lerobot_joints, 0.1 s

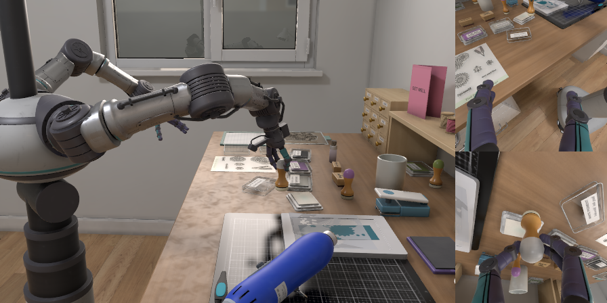R joints 117 40 47 73 -75 -58 -53, 469 -276 859, 33 -6 -94, 18 98 0, 19, tips 0 -16 96, 8 15 97, -8 15 96. L joints 126 29 23 85 21 -47 -21, 412 112 880, 12 -76 -64, -99 -9 -8, 83, tips 0 50 97, 8 -50 97, -8 -49 97. Torso joints 215. Camera -267 -919 1176, 63 72 -28, 75 -66 0
{"right_j1.pos": 117.1, "right_j2.pos": 39.9, "right_j3.pos": 47.1, "right_j4.pos": 73.2, "right_j5.pos": -74.6, "right_j6.pos": -57.7, "right_j7.pos": -52.8, "right_grip.pos": 23, "right_thumb_x.pos": 0.0, "right_thumb_y.pos": -15.7, "right_thumb_z.pos": 96.0, "right_index_x.pos": 7.6, "right_index_y.pos": 15.0, "right_index_z.pos": 96.5, "right_middle_x.pos": -7.6, "right_middle_y.pos": 14.9, "right_middle_z.pos": 96.3, "left_j1.pos": 126.4, "left_j2.pos": 29.1, "left_j3.pos": 22.6, "left_j4.pos": 84.7, "left_j5.pos": 20.7, "left_j6.pos": -46.6, "left_j7.pos": -20.7, "left_grip.pos": 100, "left_thumb_x.pos": 0.0, "left_thumb_y.pos": 49.6, "left_thumb_z.pos": 96.5, "left_index_x.pos": 7.6, "left_index_y.pos": -49.5, "left_index_z.pos": 96.7, "left_middle_x.pos": -7.6, "left_middle_y.pos": -48.8, "left_middle_z.pos": 96.9, "t1.pos": 214.8}

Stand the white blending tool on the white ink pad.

{"right_j1.pos": 109.2, "right_j2.pos": 33.4, "right_j3.pos": 50.3, "right_j4.pos": 50.7, "right_j5.pos": -67.8, "right_j6.pos": -60.8, "right_j7.pos": -64.5, "right_grip.pos": 6, "right_thumb_x.pos": 0.0, "right_thumb_y.pos": -1.4, "right_thumb_z.pos": 90.5, "right_index_x.pos": 7.6, "right_index_y.pos": 4.9, "right_index_z.pos": 93.3, "right_middle_x.pos": -7.6, "right_middle_y.pos": 5.1, "right_middle_z.pos": 93.1, "left_j1.pos": 126.4, "left_j2.pos": 29.1, "left_j3.pos": 22.6, "left_j4.pos": 84.7, "left_j5.pos": 20.7, "left_j6.pos": -46.7, "left_j7.pos": -20.7, "left_grip.pos": 100, "left_thumb_x.pos": 0.0, "left_thumb_y.pos": 49.6, "left_thumb_z.pos": 96.1, "left_index_x.pos": 7.6, "left_index_y.pos": -49.4, "left_index_z.pos": 96.7, "left_middle_x.pos": -7.6, "left_middle_y.pos": -48.5, "left_middle_z.pos": 97.1, "t1.pos": 214.8}
